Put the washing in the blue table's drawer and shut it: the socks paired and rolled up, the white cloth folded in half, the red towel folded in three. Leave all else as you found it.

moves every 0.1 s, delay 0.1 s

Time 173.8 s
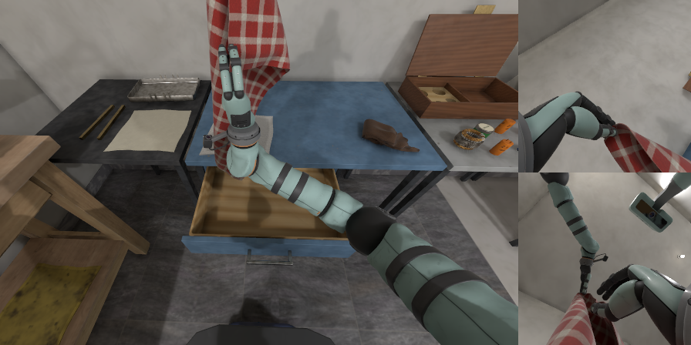C550 R487532334485426566516433428015t512525604i518553605m504553605e554590285 L489476348528567569475574438000t513468606i518458605m504458606e410495274 E502538

R506499501
hold
hold
Rt500503500i500497500m500498500
Rt500505500i500495500m500496500
Rt500505500
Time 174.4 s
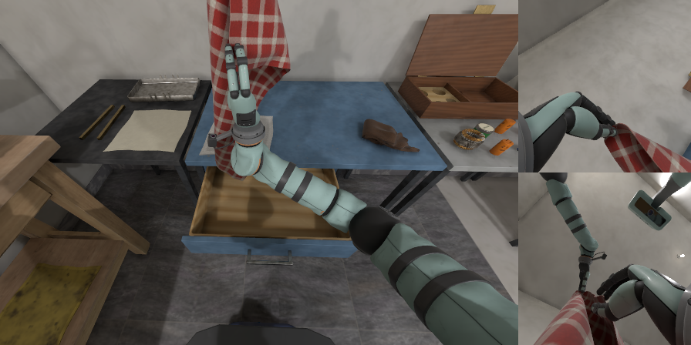C550 R489532335485426566516433428011t513527605i518551605m504552605e555590285 L489476348528567569475574438000t513468606i518458605m504458606e410495274 E502538

Rt500505500i500495500m500496500
Rt500505500i500495500m500496500
Rt500505500i500495500m500496500
Rt500505500i500494499m500496500
Rt500505500i500494499m500496500
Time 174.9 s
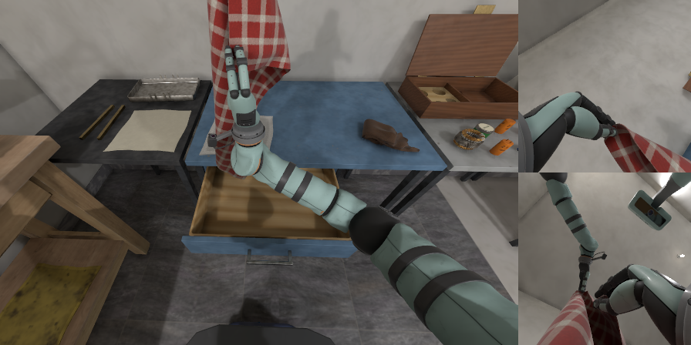C550 R489532335485426566516433428001t513533605i518545606m504547605e555590285 L489476348528567569475574438000t513468606i518458605m504458606e410495274 E502538

Rt500507499i500493498m500495500
Rt500503499m500495500
Ri499497499m500494500
Rt501506498m500498499
Rt501512497i499496499m500497498
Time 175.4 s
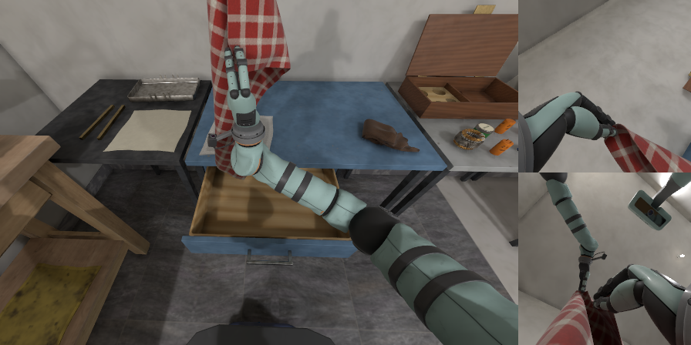C550 R489532335485426566516433428000t512533605i518541605m503542607e555590285 L489476348528567569475574438000t513468606i518458605m504458606e410495274 E502538

Rt502518494i499492496m501496496
Rt502520492i498489495m501494496
Rm501493496
hold
hold
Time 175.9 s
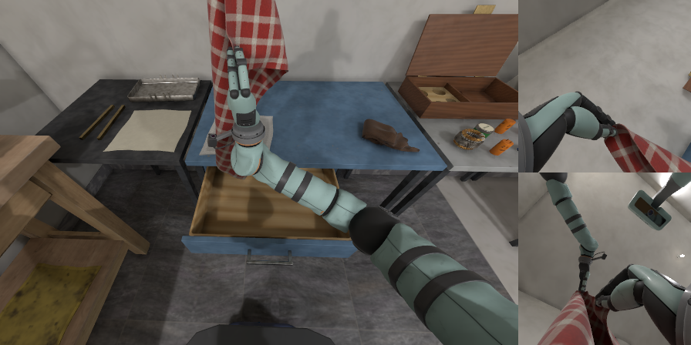C550 R489532335485426566516433428000t511537605i515542605m504543606e555590285 L489476348528567569475574438000t513468606i518458605m504458606e410495274 E502538

hold
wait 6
R504498497496498501500 L499499498499501499500
R508498496491496501500 L496500497497501497500
R511498495488495501500e518507495 L494500496496501496500
R513498495485493501500e520508493 L493500496495501495500
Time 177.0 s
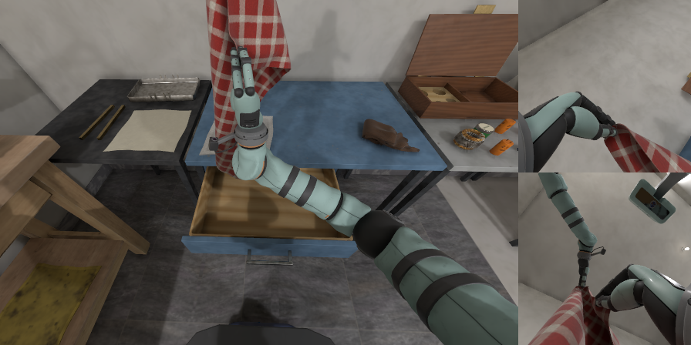C550 R491532335483432572520427435000t511537605i515542605m504543606e557592284 L488476347531568566477573436000t513468606i518458605m504458606e409495273 E502538

R514497495484492500500e519511490 L492501496494501495500
R515497496484493500500e518511490 L491502497494501495500
R515497497484493501500 L491504498495501495500
R515496498484493501500 L490504499495501495500
R516495499484493501500 L489505499494502495500
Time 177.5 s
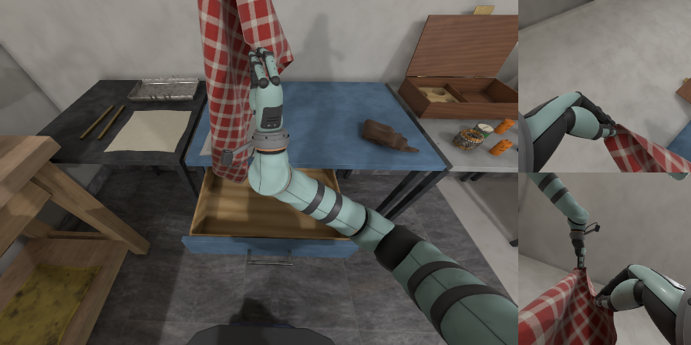C550 R499532334472457586528411465000t511537604i515542605m504544606e568598279 L483479346539571558482568429000t513468606i518458605m504458606e404498272 E502538

R516495499484493501500 L489506499494502495500
R516494499484493501500e513503495 L489507499494501495500
R517493500484493501500e514499497 L489508498494501495500
R517493501483493500500e514496499 L490509498494501495500
R516492500483493500500e514493501 L489510498494501495500
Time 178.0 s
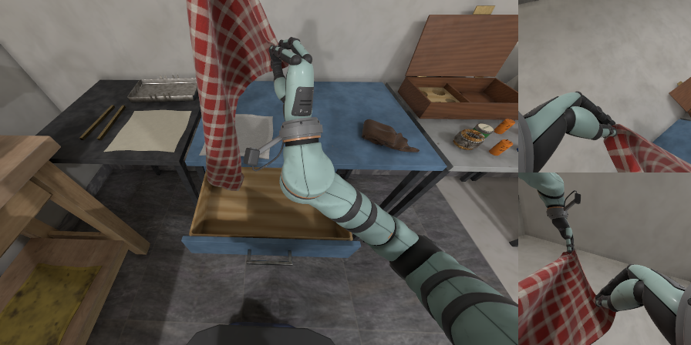C550 R507531334460485591531405498000t511537604i515542605m504544606e575600276 L477484346548573549487561422000t513468606i518458605m504458606e399501271 E502538

R516491500484493501500e514490504 L489512497494501495500
R516491500484493501500e515487506 L489513495494501495500
R514491499483492501500e514485507 L490513494494501495500
R513490497483492501500e513483508 L492514493494501495500
R513490496483493500500e512481508 L492515491495501495500
